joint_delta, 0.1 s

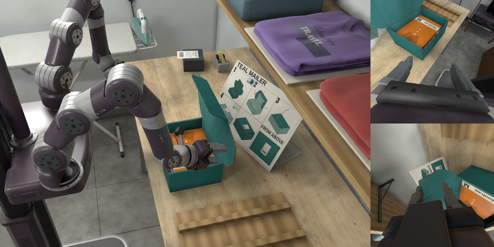R joints 13 35 9 123 -38 -51 112, 560 -196 259, 83 30 -47, -50 5 -86, 50. L joints 50 41 4 134 66 53 -2, 319 247 198, 36 -71 -61, -90 -43 -3, 94. Torso joints 855. Base. Camera 233 -1045 1186, 18 73 -66, 97 -24 0

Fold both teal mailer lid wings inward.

R560590440367261556655501 L499501500499500500502500 B500500500
